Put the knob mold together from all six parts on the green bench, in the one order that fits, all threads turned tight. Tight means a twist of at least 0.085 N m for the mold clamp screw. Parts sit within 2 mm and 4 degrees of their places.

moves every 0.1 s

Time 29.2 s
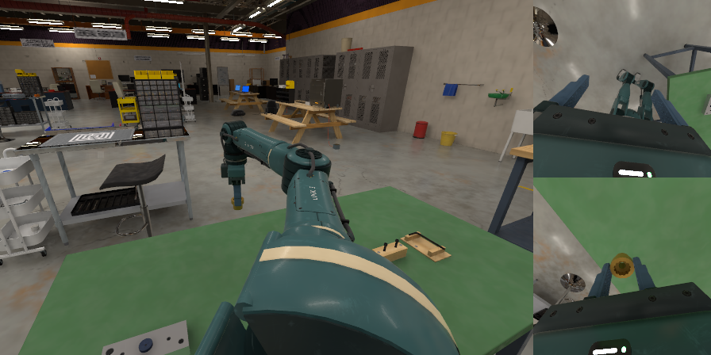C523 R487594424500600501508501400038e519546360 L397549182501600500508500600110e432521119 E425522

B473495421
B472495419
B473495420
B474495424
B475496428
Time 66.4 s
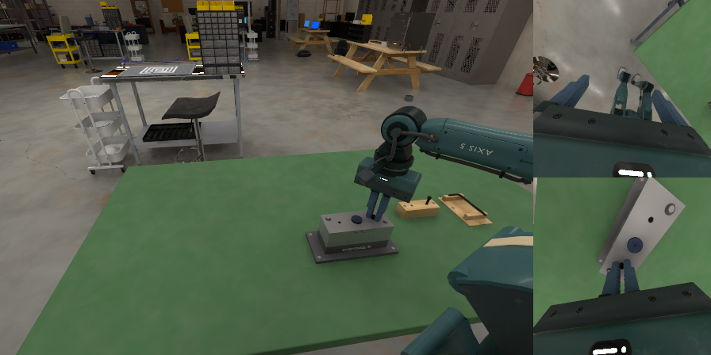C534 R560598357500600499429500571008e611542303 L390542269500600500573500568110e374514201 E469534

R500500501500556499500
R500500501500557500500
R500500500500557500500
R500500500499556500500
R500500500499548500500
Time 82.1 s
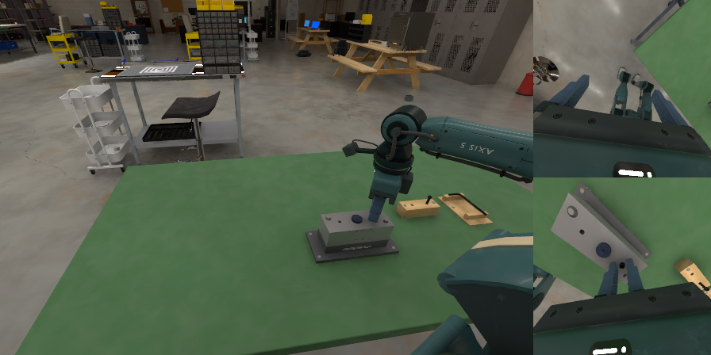C534 R560597357500600500544500590015e611542303 L390541269500600500573500568110e373515202 E469534

hold
R500500500500492500500
R500500500500471500500
R500500500500452500500
R500500500500445500500
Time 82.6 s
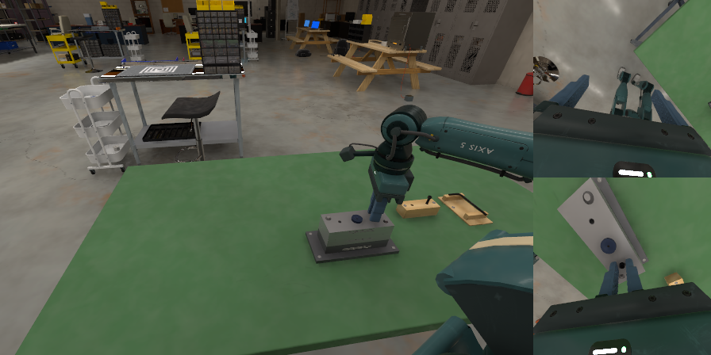C534 R559597357500600500508500600015e611542303 L390541269500600500573500568110e373515202 E469534

R500500500500444500500
R500500500501444501500
R500500500501444501500
R500500500501444500500
R500500500501443500500
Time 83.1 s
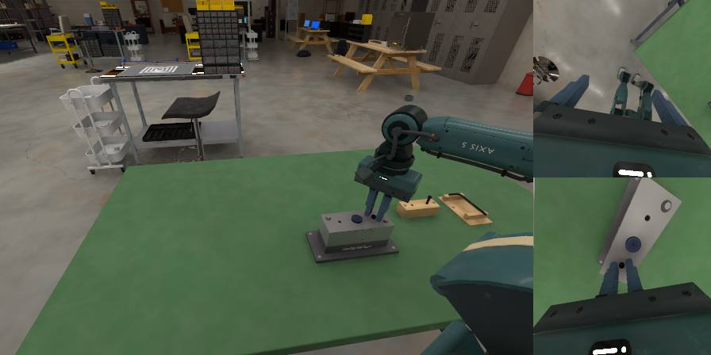C534 R559597357499600500426500567015e611541303 L390541269500600500573500568110e373515202 E469534

R500500500500443500500e500503501
R501500500500444500500 Le501498499
R500500500501444500500
R500500500501444500500
R500501500501444500500
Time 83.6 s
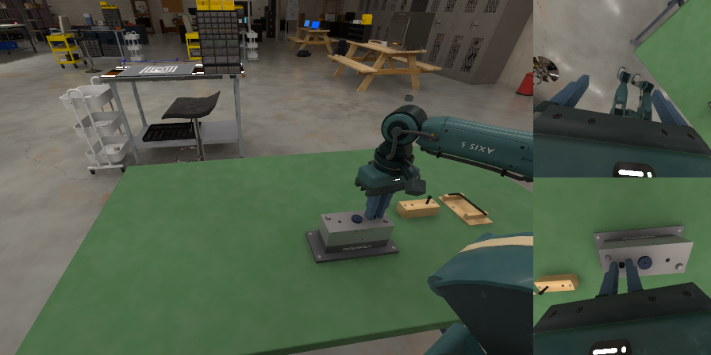C534 R560597357500600500408500462015e611541303 L390541269500600500573500568110e374514201 E469534

R500500500501444500500e500504500 Le500500501
R500500500501444500500
R500499501500444500500
R500501500500444500500
R500500500500444500500
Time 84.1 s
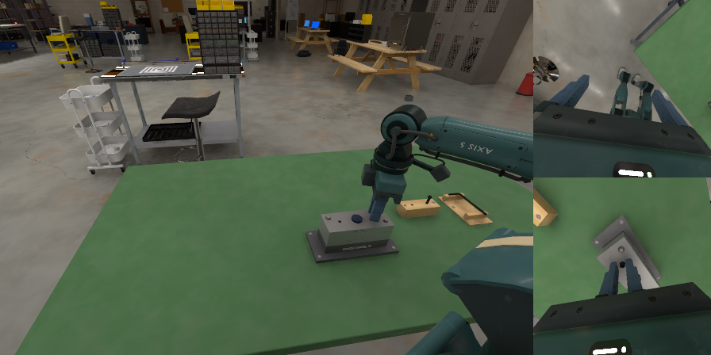C534 R560597357500600500474500403015e611542303 L390541269500600500573500568110e374514201 E469534

R500500500501444500500
R500500500500444500500
R500500500500444500500
R500500500500444501500
R500500500501444501500
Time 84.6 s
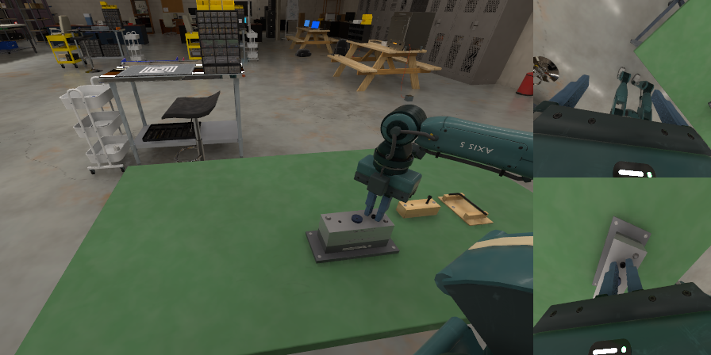C534 R559597357500600499576500435015e611542303 L390541269500600500573500568110e374514201 E469534

R500500500501444500500
R500500500501443500500
R500500500500444500500
R500500500500444500500
R500500500501452500500
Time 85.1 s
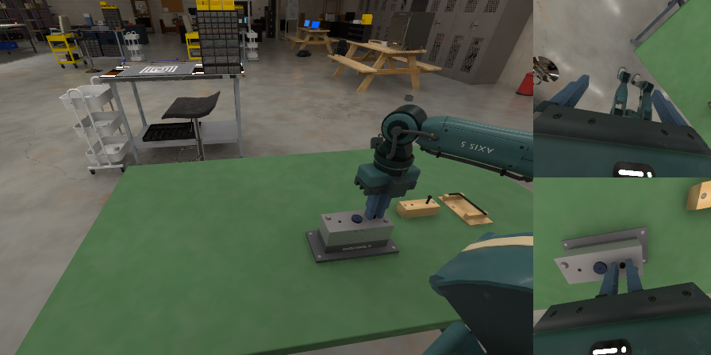C534 R560597357500600500595500531015e611541303 L390541269500600500573500568110e374514201 E469534

R500500500501473500500
hold
hold
R500500500500501500485
hold
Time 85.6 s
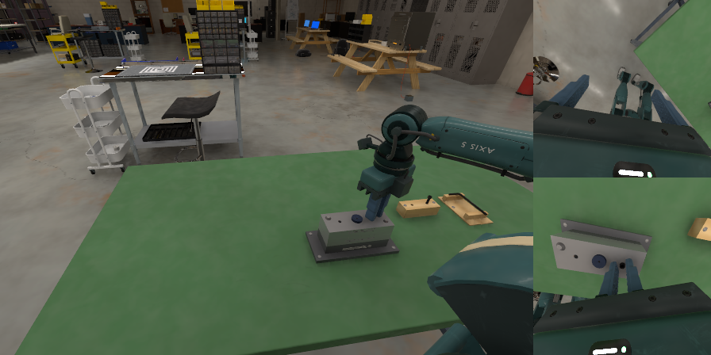C534 R560597357500600500585500552015e611541303 L390541269500600500573500568110e374514201 E469534

hold
hold
R500500500499508500500
R500500500499529500500
R500500500499547500500
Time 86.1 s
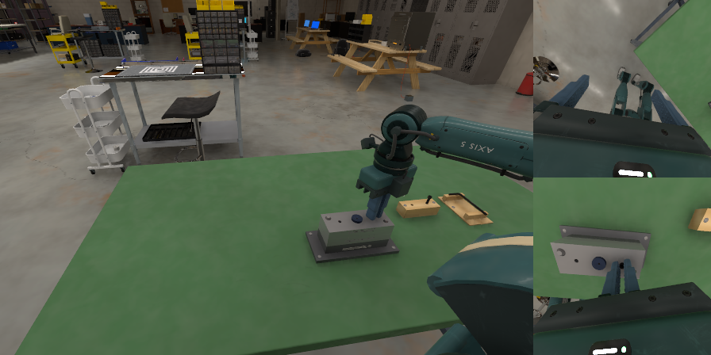C534 R560597357500600500593500536009e611541303 L390541269500600500573500568110e374514201 E469534

R500500500500555500500e500503500
R500500500500556500500
R500500500499556500500
R499500500499556500500
R499500500499556500500
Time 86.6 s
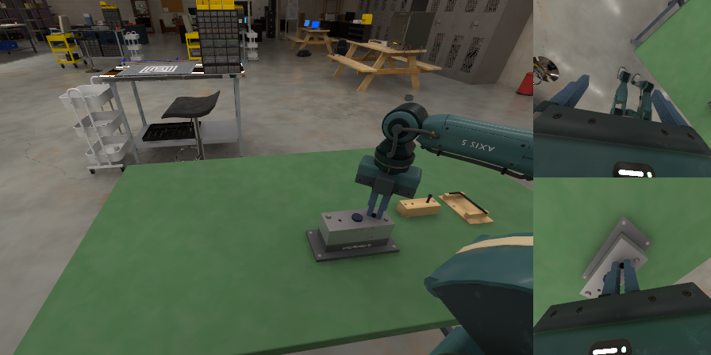C534 R563593354500600500580500440009e614538300 L393537267500600500574500568110e376510200 E469534

R499500500500557500500
R499500500500556500500
R499500500500556500500
R499500500500556500500
R499500500500556500500
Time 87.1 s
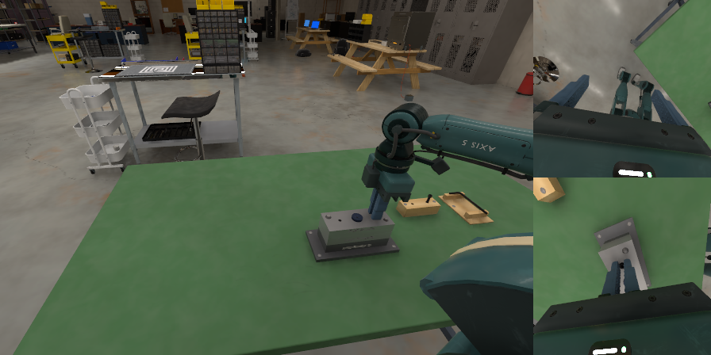C534 R563593354500600500490500400009e614537300 L393537267500600500574500568110e376510200 E469534

R499500501499556500500
R499500501499556501500
R499500501500557500500
R499500501500557500500
R499500501500556500500
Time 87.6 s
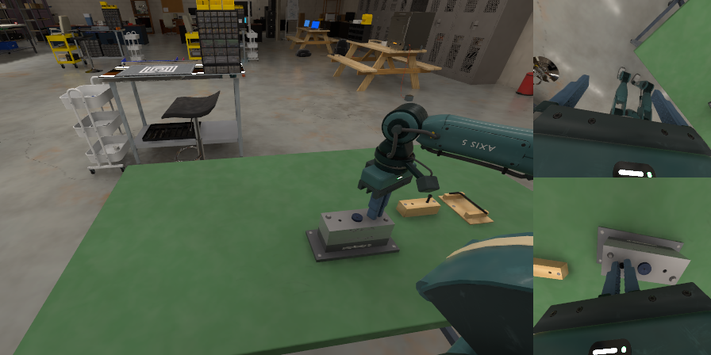C534 R563593354500600499410500457009e614537300 L393537267500600500574500568110e376510200 E469534

R499500501500555500500
R499500501500555500500e500504500 Le499500500
R499500501500556500500
R500500501500559500500
R500500501500558500500
